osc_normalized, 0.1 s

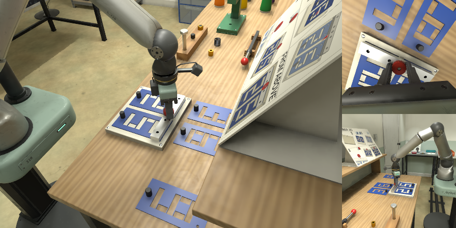R 465 266 51, 0 0 -100, 53 -85 0, 33. Base. Camera 745 -244 600, -34 63 -70, 91 42 -6

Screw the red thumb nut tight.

[0.000, 0.000, 0.000, 0.000, 0.000, 0.000, 0.05, 0.000, 0.000, 0.000]
